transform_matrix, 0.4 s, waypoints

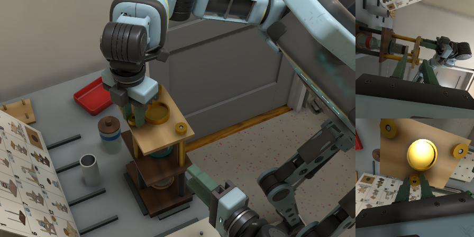R 593 -106 298, 0 0 -100, -47 88 0, 24. L 536 71 264, 24 -97 0, -1 0 100, 36. Camera 793 544 1066, -28 -59 -75, -90 43 -1
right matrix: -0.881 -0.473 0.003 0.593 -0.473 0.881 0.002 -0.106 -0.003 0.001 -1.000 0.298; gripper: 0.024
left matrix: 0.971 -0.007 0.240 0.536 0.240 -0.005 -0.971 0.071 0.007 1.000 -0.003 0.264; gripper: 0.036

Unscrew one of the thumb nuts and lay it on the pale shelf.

right matrix: -0.899 0.438 0.002 0.592 0.438 0.899 0.000 -0.107 -0.002 0.001 -1.000 0.309; gripper: 0.039
left matrix: 0.971 -0.007 0.240 0.536 0.240 -0.005 -0.971 0.071 0.008 1.000 -0.003 0.265
